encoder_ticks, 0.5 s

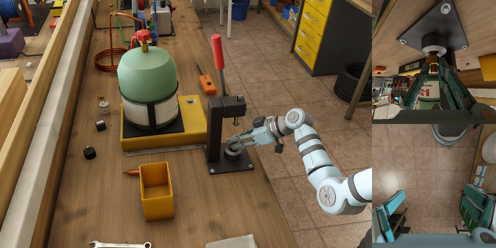R joints 70 0 45 0 -115 0, 553 -212 226, 0 0 -100, 0 100 0, 120. L joints 15 18 90 -22 -75 53, 478 460 83, 43 63 -64, -81 59 4, 21. Torso joints 487. Camera -258 717 804, 76 -9 -65, -14 -99 -2
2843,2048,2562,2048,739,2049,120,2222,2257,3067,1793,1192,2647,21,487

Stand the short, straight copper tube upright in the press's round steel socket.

2843,2048,2561,2048,739,2048,120,2218,2258,3063,1794,1203,2648,37,487
